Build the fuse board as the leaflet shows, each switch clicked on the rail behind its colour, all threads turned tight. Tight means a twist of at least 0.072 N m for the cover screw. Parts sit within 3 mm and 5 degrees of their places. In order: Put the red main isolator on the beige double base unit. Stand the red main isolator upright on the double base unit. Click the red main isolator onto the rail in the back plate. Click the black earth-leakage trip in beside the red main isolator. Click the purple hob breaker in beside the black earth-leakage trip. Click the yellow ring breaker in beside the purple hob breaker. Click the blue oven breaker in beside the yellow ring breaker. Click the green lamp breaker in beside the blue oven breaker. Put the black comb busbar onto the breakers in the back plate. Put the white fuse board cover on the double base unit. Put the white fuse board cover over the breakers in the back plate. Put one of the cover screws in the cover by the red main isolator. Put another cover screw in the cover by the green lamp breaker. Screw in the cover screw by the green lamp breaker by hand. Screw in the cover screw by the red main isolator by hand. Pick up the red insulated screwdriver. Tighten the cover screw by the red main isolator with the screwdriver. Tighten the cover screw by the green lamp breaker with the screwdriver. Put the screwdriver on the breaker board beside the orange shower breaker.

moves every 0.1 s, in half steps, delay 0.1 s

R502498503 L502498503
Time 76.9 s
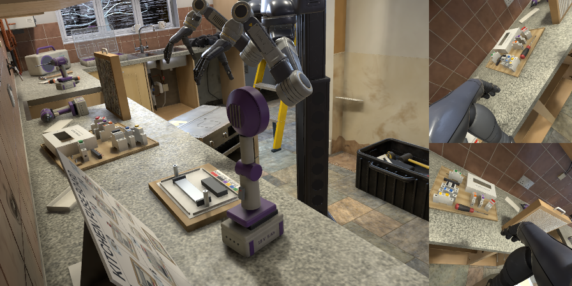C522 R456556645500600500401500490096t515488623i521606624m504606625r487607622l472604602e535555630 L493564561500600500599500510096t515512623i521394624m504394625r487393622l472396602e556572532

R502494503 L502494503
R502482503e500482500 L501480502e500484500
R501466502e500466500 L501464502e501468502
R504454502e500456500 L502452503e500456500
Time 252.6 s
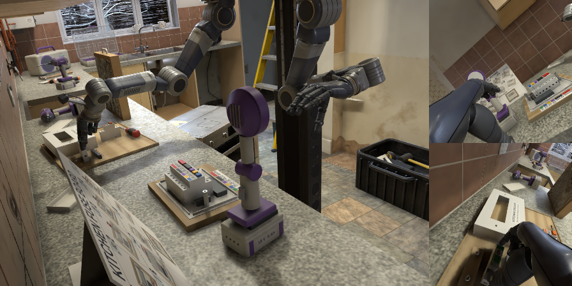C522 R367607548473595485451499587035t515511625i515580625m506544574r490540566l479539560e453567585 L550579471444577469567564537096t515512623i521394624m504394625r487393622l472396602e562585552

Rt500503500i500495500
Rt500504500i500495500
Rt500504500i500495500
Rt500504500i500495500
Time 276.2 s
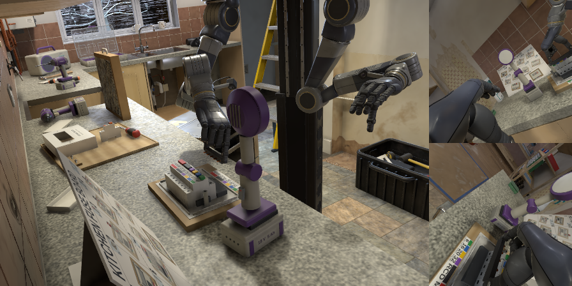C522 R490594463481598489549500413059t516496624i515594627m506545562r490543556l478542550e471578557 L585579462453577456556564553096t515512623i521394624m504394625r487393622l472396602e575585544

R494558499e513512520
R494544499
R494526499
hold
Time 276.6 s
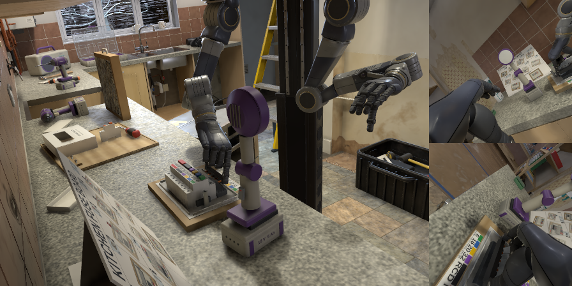C522 R489607463481598489549500413059t516496624i515594627m506545562r490543556l478542550e474581562 L585579462453577456556564553096t515512623i521394624m504394625r487393622l472396602e575585544

hold
R501498502
hold
R501502502
R499506503498502501500
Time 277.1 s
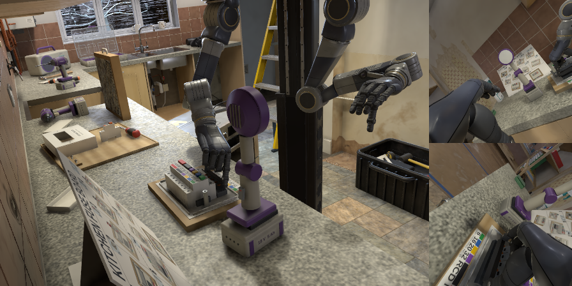C522 R489609462481598489549500413059t516496624i515594627m506545562r490543556l478542550e474581563 L585579462453577456556564553096t515512623i521394624m504394625r487393622l472396602e575585544

R499508503
R498506501
R498506501
R496502500
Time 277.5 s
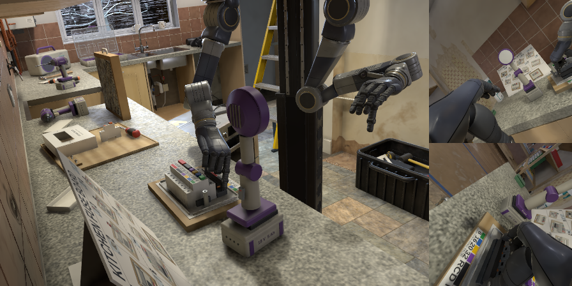C522 R488611462480597488549499413059t516496624i515594627m506545562r490543556l478542550e475581563 L585579462453577456556564553096t515512623i521394624m504394625r487393622l472396602e575585544

R493500497
R491500497
R491500497
R491498497
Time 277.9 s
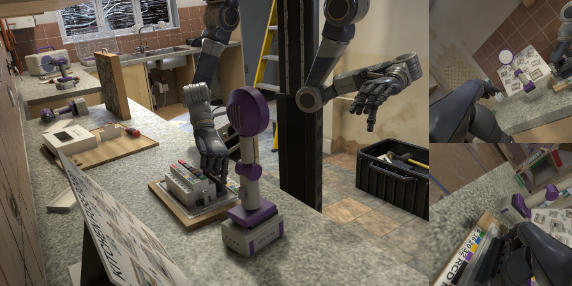C522 R487611462480597488549499413059t516496624i515594627m506545562r490543556l478542550e475581563 L585579462453576456556564553096t515512623i521394624m504394625r487393622l472396602e575585544

R491498497
R491498497
R493498497
R497498499
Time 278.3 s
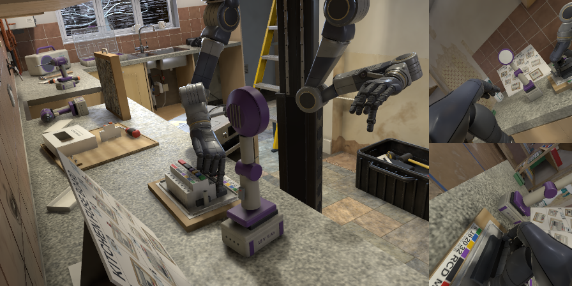C522 R485611460480597488549499413059t516496624i515594627m506545562r490543556l478542550e474580562 L585579462453577456556564553096t515512623i521394624m504394625r487393622l472396602e575585544

R498498501
hold
Rt500539498
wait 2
Rt500526501i500484502
Rt500506501i500496501
Rt500499500i500501500
Rt500498500i500502499
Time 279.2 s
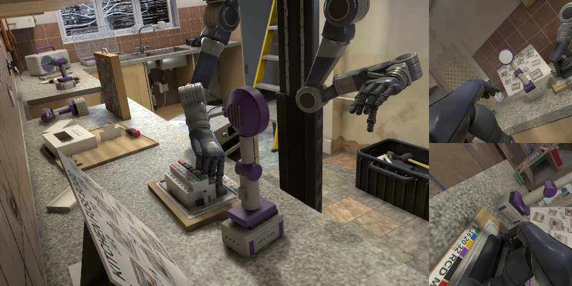C522 R484611460480597488549499413059t516495624i516595627m506545562r490543556l478542550e473580562 L585579462453576456556564553096t515512623i521394624m504394625r487393622l472396602e575585544

Rt500497500i500503499
hold
Rt499498500
hold
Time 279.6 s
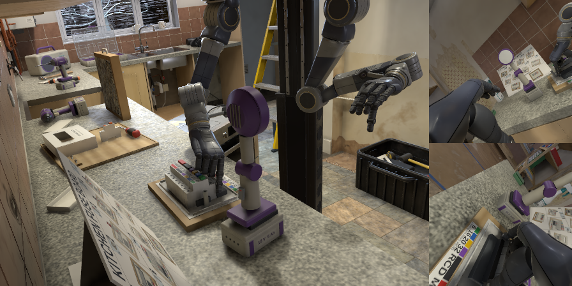C522 R484611460480597488549499413064t517491624i516596627m506545562r490543556l478542550e473580562 L585579462453577456556564553096t515512623i521394624m504394625r487393622l472396602e575585544

Ri499504499
Rt498499500
hold
Ri500499500
hold
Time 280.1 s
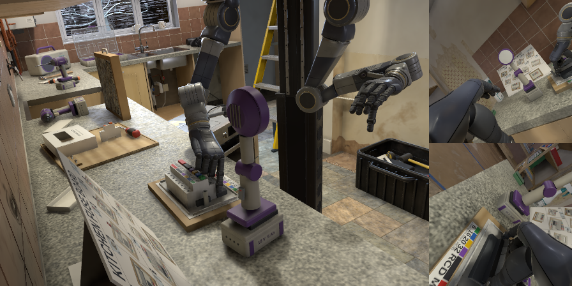C522 R484611460480597488548499413066t517490624i515599626m506545562r490543556l478542550e473580562 L585579462453577456556564553096t515512623i521394624m504394625r487393622l472396602e575585544

hold
Ri500499500
Rt498500499
hold
Rt498500499
Rt498501500
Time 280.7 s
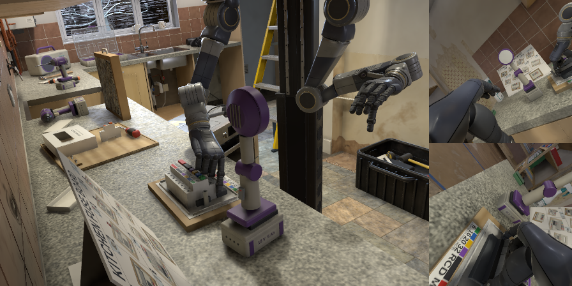C522 R484611460480597488548499413065t517491623i516596626m506545562r490543556l478542550e473580562 L585579462453577456556564553096t515512623i521394624m504394625r487393622l472396602e575585544

hold
Rt498502500
Rt498504501
hold
Rt499505501
hold
Rt499504501
hold
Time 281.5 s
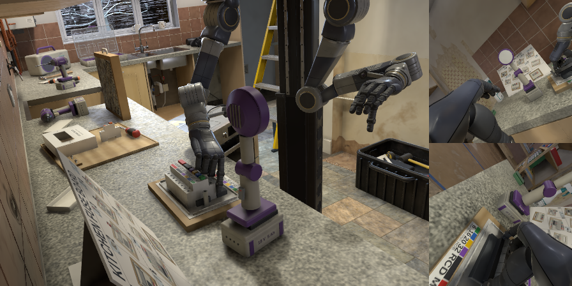C522 R484611460480597488548499412061t517494624i516597626m506545562r490543556l478542550e473580562 L585579462453577456556564553096t515512623i521394624m504394625r487393622l472396602e575585544

Ri501500500
hold
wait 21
R501490502
R504464502
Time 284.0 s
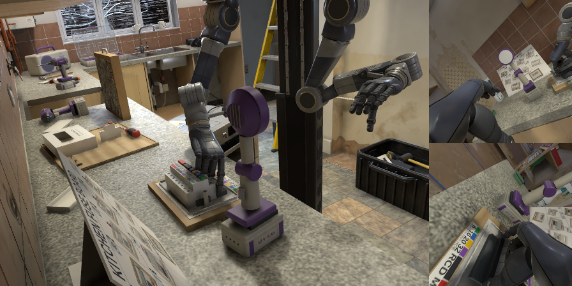C522 R484611460480597488548499412061t517495624i516597626m506545562r490543556l478542550e473580562 L585579462453577456556564553096t515512623i521394624m504394625r487393622l472396602e575585544

R504440502
R504432502
R501432502t499494499i499502500m500499503r500498502l500499502
R498432501t500493499i499504499m500499506r500499504l500499503
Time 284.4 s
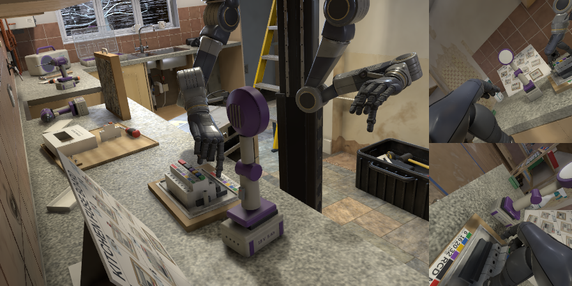C522 R485600460480597488549499413059t516497625i516597626m506545562r490543556l478542550e471578559 L585579462453577456556564553096t515512623i521394624m504394625r487393622l472396602e575585544

R498440501t500494499i499505499r500497505l501498506
R498466501m500500506r500499506l500500504
Ri500505499m500500506r500500504l500500502
R501500502m500500505r500501503l500500502
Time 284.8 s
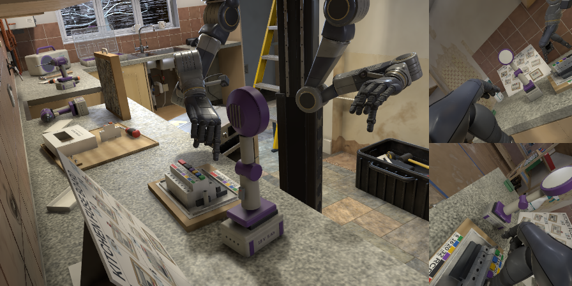C522 R484588460480597488549499413068t515489624i515601625m506544570r490540562l478540556e467574554 L585579462453577456556564553096t515512623i521394624m504394625r487393622l472396602e575585544

Ri500502499m500500503r500500502
hold
Ri501501500m500500507r500499503l501499501
Rt500499500i503502500m499507527r500497516l502497509
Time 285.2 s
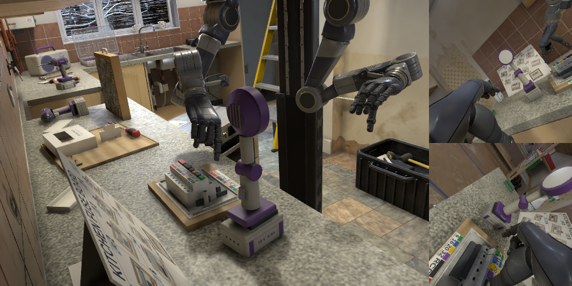C522 R484588460480597488549499413069t515489624i516604624m506543574r490540565l478540558e467574554 L585579462453577456556564553096t515512623i521394624m504394625r487393622l472396602e575585544

Ri505502500m498533545r498516545l501502532
Rt500499500m498556542r496549553l496530548
Rm499549522r497565536l490559536
Ri501500500m500528506r500544512l492556513
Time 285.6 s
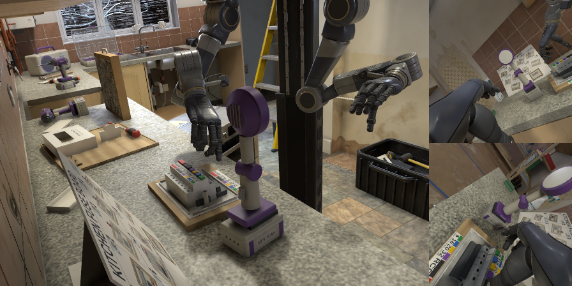C522 R484589460480597488549499413086t516489623i520606624m505573621r488555611l479542593e467574554 L585579462453577456556564553096t515512623i521394624m504394625r487393622l472396602e575585544

Rm500514499r501520499l498536495
Rr500510498l501514494
R490498511500504500500t500504501i500496501m500502499r500502499l501503498
R463498538502512499500t500508502i500494502m500498500
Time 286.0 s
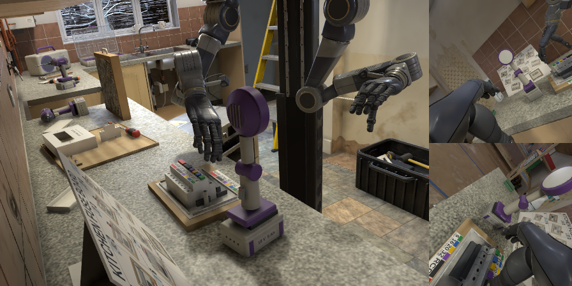C522 R484588460480597488548499412096t515488623i521605624m504606625r488604622l472601604e467574554 L585579462453577456556564553096t515512623i521394624m504394625r487393622l472396602e575585544

R436498563501520497500t500503501i500497501m500496500e501520554
R423498573501524497500m500497500
R425500575502524496500
R425500572502522496500
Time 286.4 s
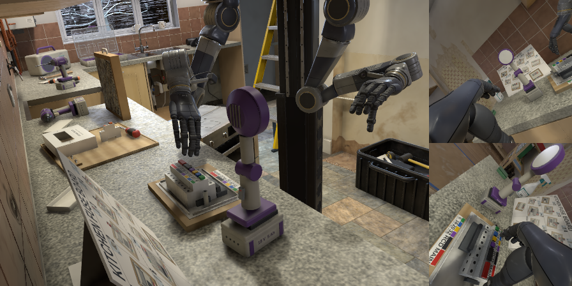C522 R470588474481598492534499406094t515492624i521601626m504602625r488602622l473597606e468578564 L585579463453576456556564552096t515512623i521394624m504394625r487393622l472396602e575585544

R424500570503522498500
R427500571503524498500
R427500571502524496500
R425500572501522497500
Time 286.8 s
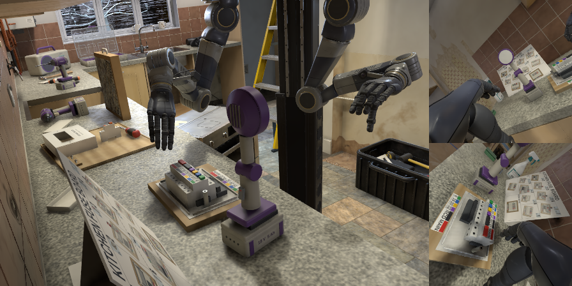C522 R455589487482598496519499402094t515492624i521601626m504602625r488602622l473597606e473582575 L585579462453577456556564553096t515512623i521394624m504394625r487393622l472396602e575585544

R425498572501522497500
R425498572502524496500e502502525
R425500572502524496500e497498525
R425500572501522497500
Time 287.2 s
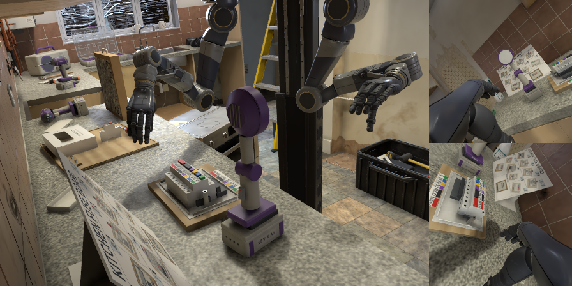C522 R436589505485599500499499400094t515492624i521601626m504602625r488602622l473597606e476584581 L585579463453577456556564553096t515512623i521394624m504394625r487393622l472396602e575585544

R427498571501522497500
R427498571501524497500
R427500571501524497500
R427500571501522497500
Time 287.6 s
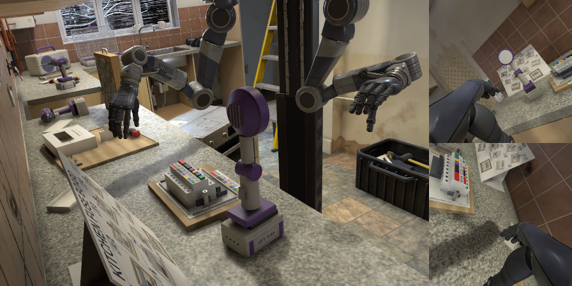C522 R419589521488599502481499402094t515492624i521601626m504602625r488602622l473597606e475583585 L585579463453577456556564553096t515512623i521394624m504394625r487393622l472396602e575584544

R425498572499522498500
R425498572498524497500
R427498571500524496500
R427498571501524497500e469482522
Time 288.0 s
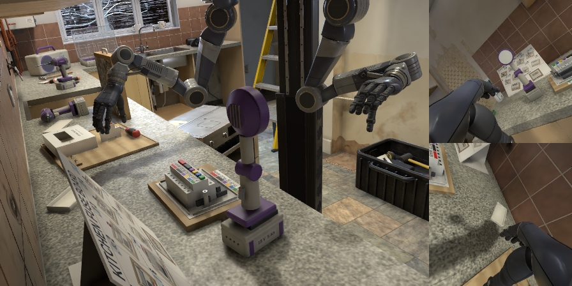C522 R403589537492600502464499407094t515492624i521601626m504602625r488602622l473597606e471581588 L585579463453577456556564553096t515512623i521394624m504394625r487393622l472396602e575584544

R428498573499522498500
R428498573499522498500
R427498571499524498500
R427500571499524498500
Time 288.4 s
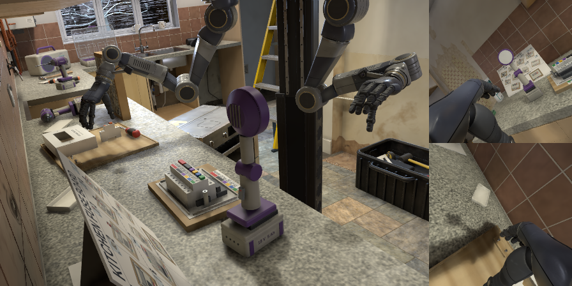C522 R386589553495600503448500414094t515492624i521601626m504602625r488602622l473597606e464577592 L585579463453577456556564552096t515512623i521394624m504394625r487393622l472396602e575585544

R428498573497524499500
R428498573497522499500
R427498571499522498500
R427498571499524498500
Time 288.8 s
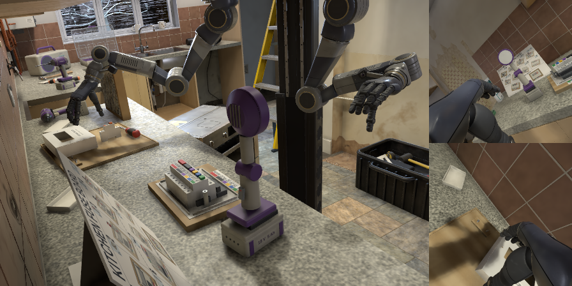C522 R369589569498600502434500425094t515492624i521601626m504602625r488602622l473597606e456570596 L585579463453577456556564552096t515512623i521394624m504394625r487393622l472396602e575585544

R428496573497524499500e461450520
R428496573497524499500e458444520
R437498562500520500500e461446513
R467498533501510502500e479468504
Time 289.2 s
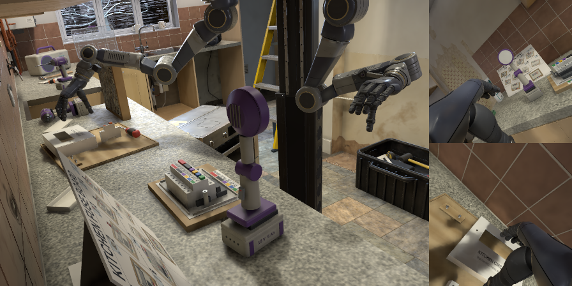C522 R353589585500600500422500438094t515492624i521601626m504602625r488602622l473597606e446558599 L584579463453577456556564552096t515512623i521394624m504394625r487393622l472396602e575585544

hold
hold
hold
R503498501
